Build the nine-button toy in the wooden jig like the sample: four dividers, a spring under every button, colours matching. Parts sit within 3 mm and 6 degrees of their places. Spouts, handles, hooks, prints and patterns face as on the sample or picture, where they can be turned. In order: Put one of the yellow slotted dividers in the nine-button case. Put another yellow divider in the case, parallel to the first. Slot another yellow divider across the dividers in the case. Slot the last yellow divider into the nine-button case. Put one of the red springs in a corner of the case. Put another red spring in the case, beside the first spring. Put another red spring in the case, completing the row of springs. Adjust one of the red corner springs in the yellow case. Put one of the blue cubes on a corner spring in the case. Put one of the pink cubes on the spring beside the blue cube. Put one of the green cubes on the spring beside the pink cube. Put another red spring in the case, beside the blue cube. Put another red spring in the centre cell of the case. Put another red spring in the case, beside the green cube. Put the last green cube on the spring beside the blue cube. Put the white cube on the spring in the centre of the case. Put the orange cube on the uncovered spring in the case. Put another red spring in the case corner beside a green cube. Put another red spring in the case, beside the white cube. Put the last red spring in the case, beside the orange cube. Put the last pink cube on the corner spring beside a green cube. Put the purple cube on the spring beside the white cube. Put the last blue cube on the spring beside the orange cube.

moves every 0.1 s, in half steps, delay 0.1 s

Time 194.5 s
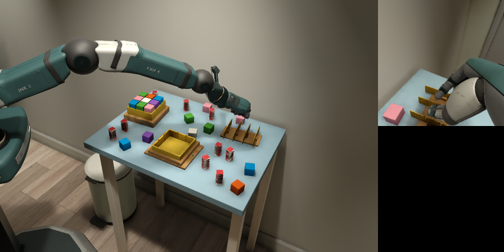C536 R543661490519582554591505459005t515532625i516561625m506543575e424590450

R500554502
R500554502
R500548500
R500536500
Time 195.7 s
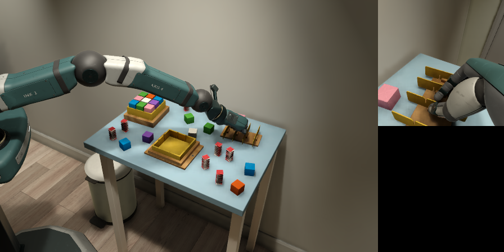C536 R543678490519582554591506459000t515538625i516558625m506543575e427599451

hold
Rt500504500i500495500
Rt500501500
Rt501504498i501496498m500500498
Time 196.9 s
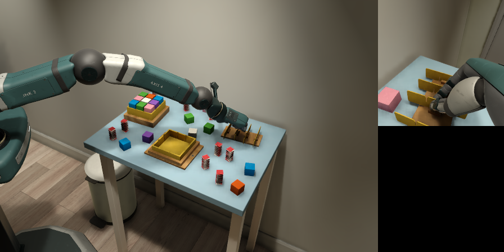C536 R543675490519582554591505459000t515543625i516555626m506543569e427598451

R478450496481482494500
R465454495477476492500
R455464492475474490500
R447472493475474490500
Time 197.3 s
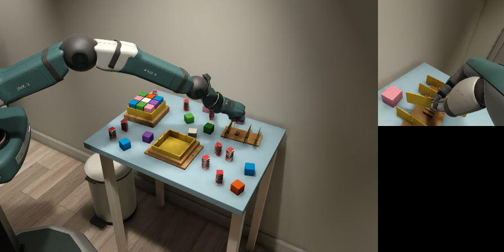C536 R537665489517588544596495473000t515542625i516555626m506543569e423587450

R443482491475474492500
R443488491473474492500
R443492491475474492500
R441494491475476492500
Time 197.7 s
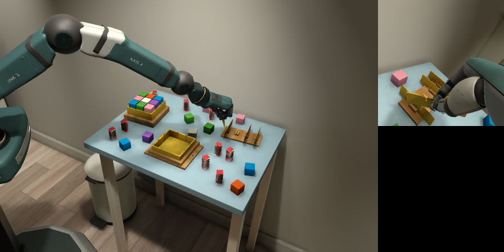C536 R526662486517594530599485493000t515542625i516555626m506543569e416574449

R441494489475474490500
R441494491473474490500
R441496491473474492500
R441496491475476492500
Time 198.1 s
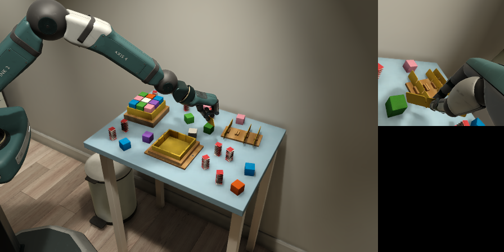C536 R513661483520597515596478515000t515542625i516555626m506543569e409565448

R441496491475476490500
R441496491475474490500
R441496491475476490500
R443496489475476490500
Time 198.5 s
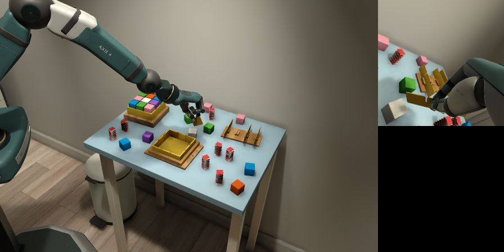C536 R501660480526597501590476537000t515542625i516555626m506543569e401558447

R441496489473476490500
R441496489473476490500
R441496491475476490500
R441498491475476490500
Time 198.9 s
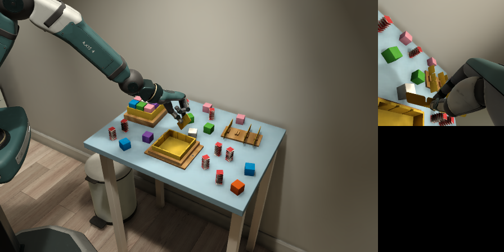C536 R489659477535593488579478557000t515542625i516555626m506543569e393552445

R443498489475476490500
R441498489473476490500
R441498489473476490500
R441502489475476488500
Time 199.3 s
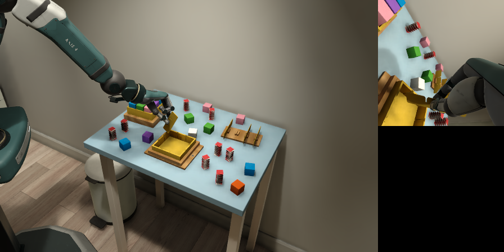C536 R477658475545587479566484574000t515542625i516555626m506543569e385547444

R443508489475476488500
R445514489475476490500
R463524491481482492500
R482534496490490495500
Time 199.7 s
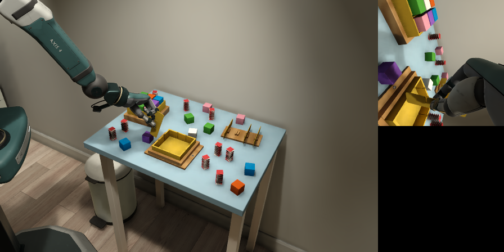C536 R465659472556578473551493586000t515542625i516555626m506543569e379544443

R494526499496496498500
R498510500
hold
hold
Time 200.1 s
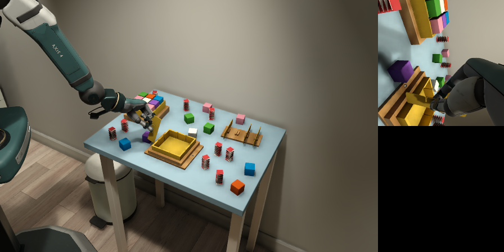C536 R464664472558576472548495587000t515542625i516555626m506543569e382545444

R498504500497496492500
R494506499493492485500
R494508499492490481500
R496506498492490481500
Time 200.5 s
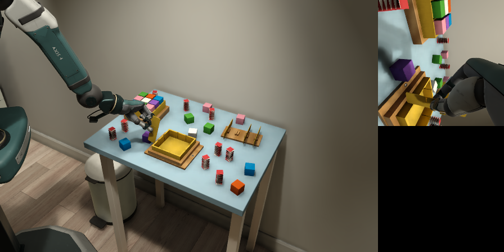C536 R464664472565571472544495589000t515542625i516555626m506543569e383546445

R509502491495496488500
R525496484498504496500
R534498481500508500500
R538504481500508500500
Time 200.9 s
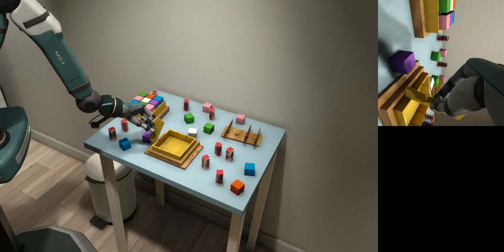C536 R467664470570565471543494590000t515542625i516555626m506543569e386548445

R536512479500508500500
R534520479500506500500
R529526481500506500500
R525528486
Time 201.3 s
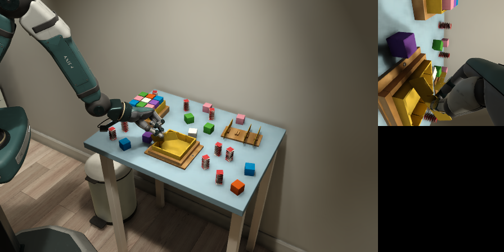C536 R474667465568566467548494588000t514542625i516555626m506543569e391550445

R517524490500502498500t502505499
R511518493500502498500
R508500497502502496500
R508482501503500492500
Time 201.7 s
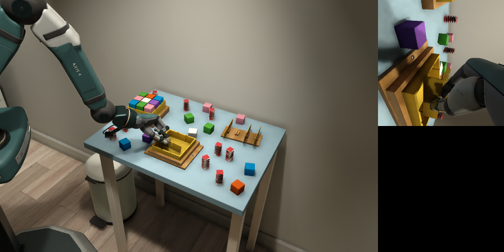C536 R477672464568565466549494587000t515542625i516555626m506543569e397554445

R512480505503500490500
R517488507503500490500
R512496505
R504498502
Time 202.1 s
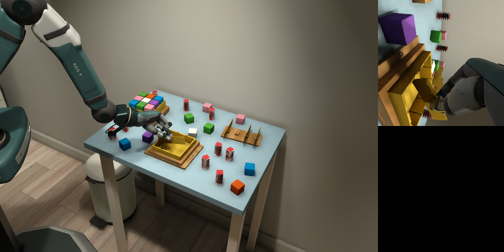C536 R480668465572561468549488586000t515542625i516555626m506543569e397555445

hold
hold
R486492501498498504500
R472486502497498508500
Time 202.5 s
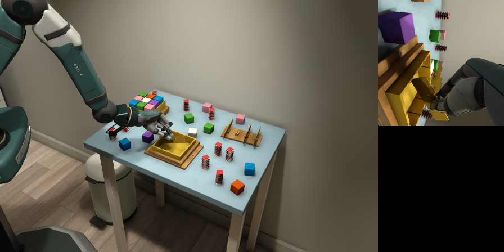C536 R480668465572561468549489587000t515542625i516555626m506543569e398555445

R470490503497498508500
R480504500499498508500
R496516496499500506500
R507518493500502502500
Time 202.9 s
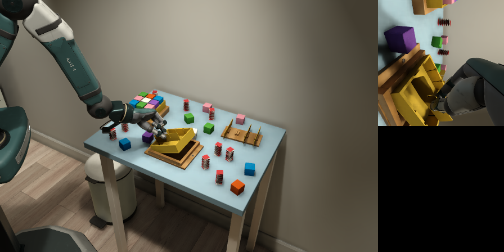C536 R475667465569565467548493587000t514543625i516555626m506543569e393551445

R509520493
R510520495500502500500
R506516497
R506510497
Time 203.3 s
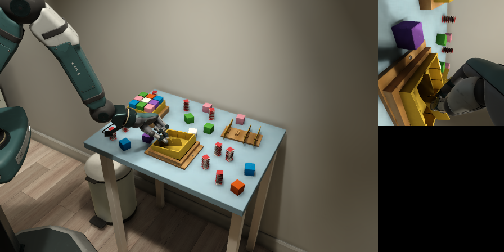C536 R477671464568565466549493587000t515542625i516555626m506543569e397554445

R506494499502500498500
R506482501503500494500
R512480505503500490500
R517486507503500490500
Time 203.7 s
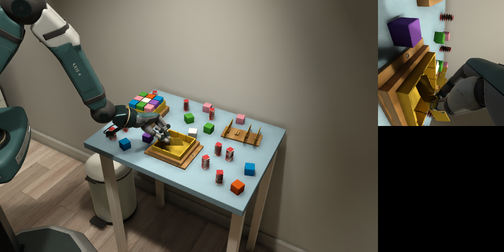C536 R478669464570563467549490586000t515542625i516555626m506543569e397554445

R514494505501500494500
hold
R500500500500500498500
hold
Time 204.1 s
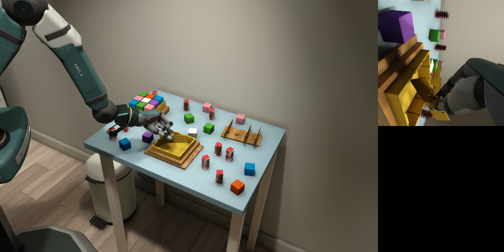C536 R481668465573561468549488586000t515542625i516555626m506543569e398555445

hold
R484492501500500504500
R468486503499498510500
R466490503499498510500
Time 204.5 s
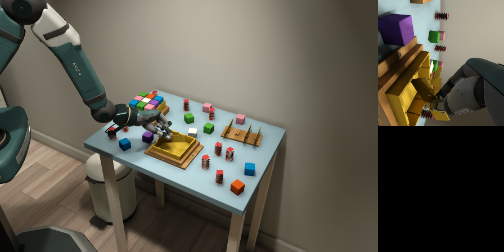C536 R479667465572562468549488587000t515542625i516555626m506543569e397554445

R476504500499498508500
R494516497498500504500
R507518493500502502500
R511518493
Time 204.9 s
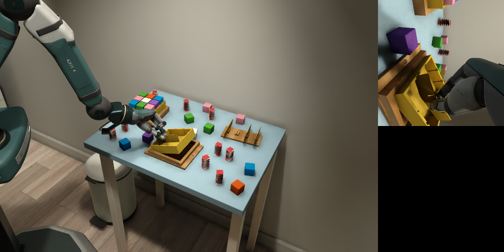C536 R475668465569565468549491587000t515542625i516555626m506543569e394552445

R512518495500502500500
R508516495
R506510497
R506494501500500504500
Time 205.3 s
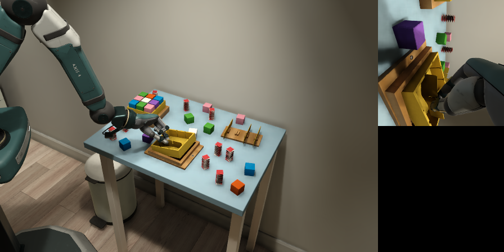C536 R477672464568565467550491586000t514542625i516555626m506543569e398555445

R510480503499500506500
R519478506499500508500
R523486506499500508500
R516492505499500506500
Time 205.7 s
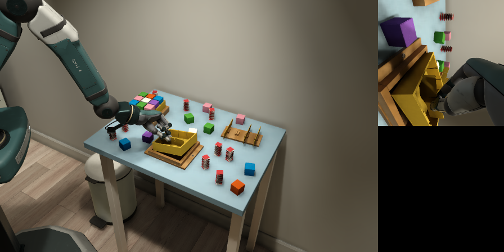C536 R480669464565568466551495586000t515542625i516554626m506543569e395553445

R506496501
hold
hold
hold
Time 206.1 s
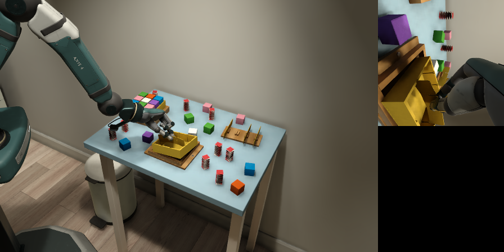C536 R481668465564569466551496586000t515542625i516554626m506543569e395553445

R490498501490492499500
R480494502478484500500
R474492502472480500500
R474496500474480500500
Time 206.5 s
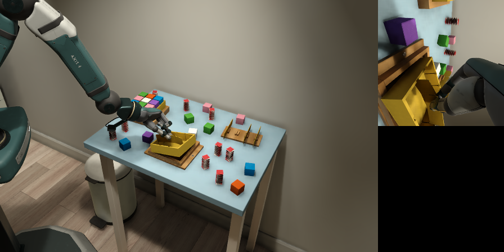C536 R479667465567565464544505590000t515542625i516554626m506543569e393552445

R480506500478482500500
R488516499482486500500
R500522496
R507524493498500500500
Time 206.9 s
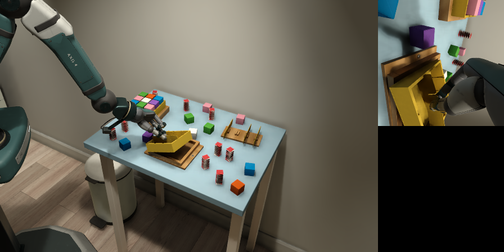C536 R475668465571559462533519592000t515542625i516555626m506543569e392551445

R509520493
R508514497
R506498501502500496500
R506484503503500492500
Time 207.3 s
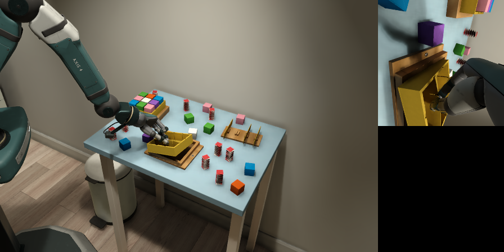C536 R477672464571559461534519592000t515542625i516555626m506543569e395553446

R512482505503500488500
R519488508503498486500
R515496507
hold
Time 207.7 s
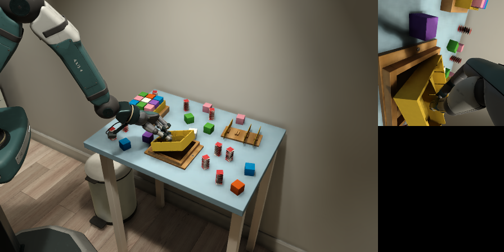C536 R480669465576553463535514593000t515542625i516555626m506543569e396554446

R500498500
hold
hold
R500502500502502502500
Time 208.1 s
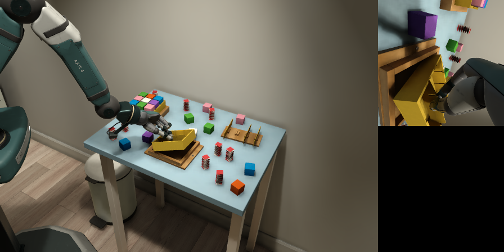C536 R481669465576553463535514593000t515542625i516555626m506543569e396554446

R502504500505504506500
R502504500507506507500
R502502500507506507500
R502502500507506507500
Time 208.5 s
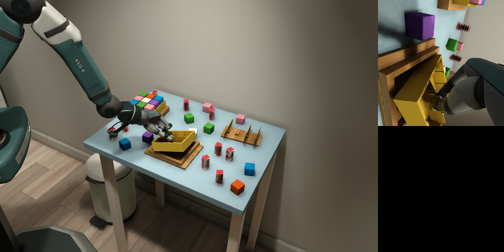C536 R481670465573557463537512592000t515542625i516555626m506543569e396554446

R502504500507506507500
R502504502507506507500
R502504502507506507500
R500504502507506507500
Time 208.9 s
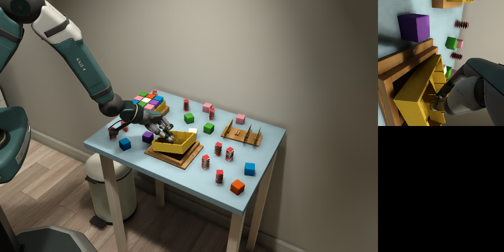C536 R481671466568563463541510591000t515542625i516555626m506543569e396554446

R500504502505506508500
hold
hold
R500500500500500500500
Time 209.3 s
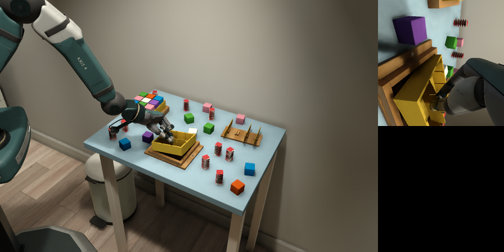C536 R481671466564567463543509590000t515542625i516555626m506543569e396554446

Rt500506498
hold
R500500500502502502500
R500502500504504504500
R500502500505504506500
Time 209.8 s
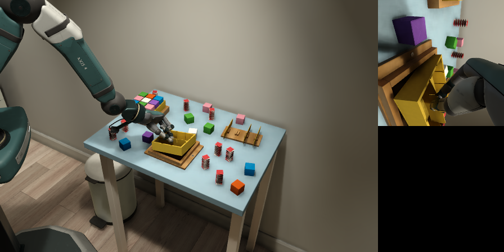C536 R481672466564567463543508590000t515543625i516555626m506543569e396554446

R500504502503504506500
R500502502505504506500
R500504502505504506500
R502502502505504506500
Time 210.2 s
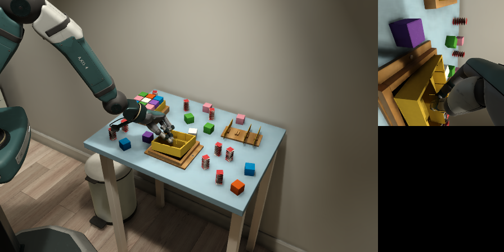C536 R481672466560571463546508589000t515543625i516555626m506543569e396554446

R502504502504504504500
R500504500504504500500
R498504500504502498500
R498504500504502496500
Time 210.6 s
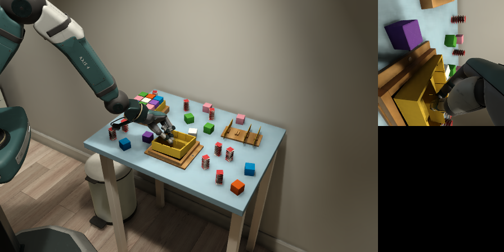C536 R481673467557573463548506587000t515543625i516555626m506543569e397554446

R498504500503500494500
hold
R500500498500500498500
hold
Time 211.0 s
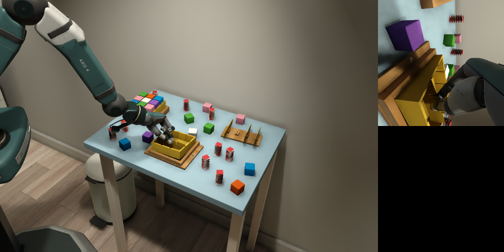C536 R481674467559572465549502587000t515543625i516555626m506543569e398555446

hold
R498502500500500496500
R498506498501500492500
R498506498501500492500
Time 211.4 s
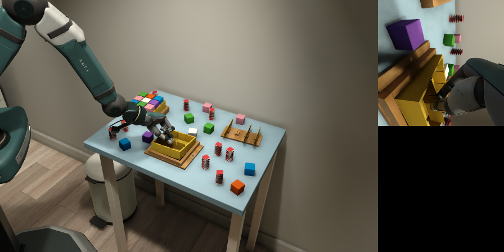C536 R481674466560572465549502587000t515543625i516555626m506543569e398555446

R500506498501500492500
R500504498501500490500
R498506498501500490500
R498506498501500492500
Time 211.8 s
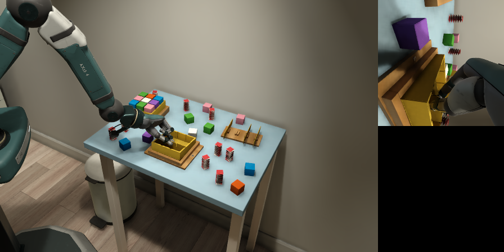C536 R481675466565568466549498587000t515543625i516555626m506543569e400557447

R498506498501500494500
R498506498
R498506498500500498500
R500506498
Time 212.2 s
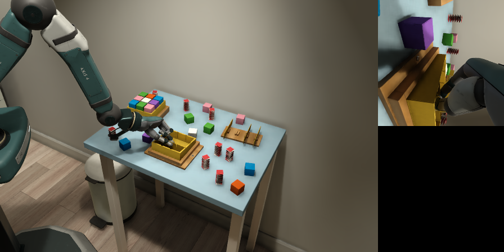C536 R480676466568565466548494587000t514543625i516555626m506543569e402558447

hold
hold
R500502500
R502502502t503504499
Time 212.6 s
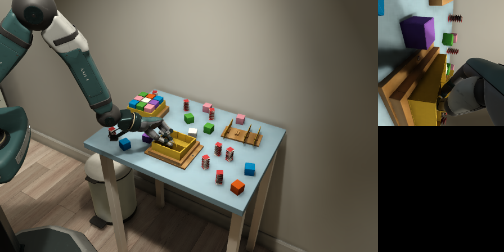C536 R480676466569565467548494587000t514543624i516555626m506543569e402559447

R502502504
hold
R502504504
hold
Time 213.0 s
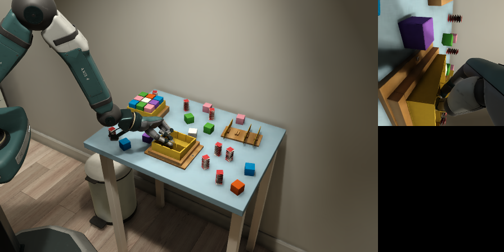C536 R481676466569565467548494588000t514543625i516555626m506543569e402559447

R500504502
R500502500500500500500
R500504500
R500504500
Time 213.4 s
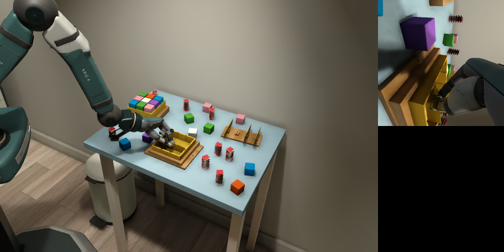C536 R481677466568565467548494588000t515543625i516555626m506543569e402559448

hold
hold
hold
R500502498
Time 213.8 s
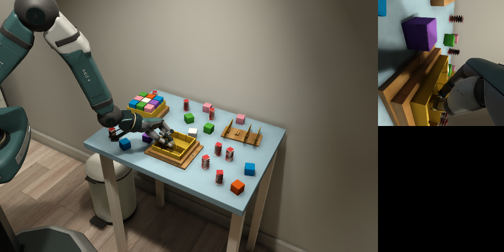C536 R481677466568565467548494588000t515543625i516555626m506543569e403559448

R498502496
R498502496
R498502496
hold
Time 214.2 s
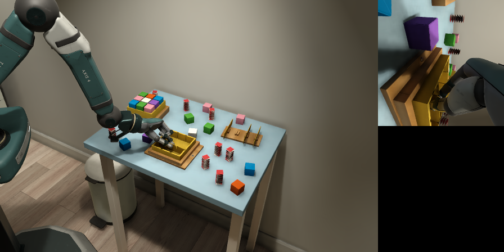C536 R481678466568565467548494587000t515543625i516555626m506543569e403560448

R500502498t501504499i501496499
Rt500501500i500499500
Rt500499500i500501500
Rt500497500i499503500
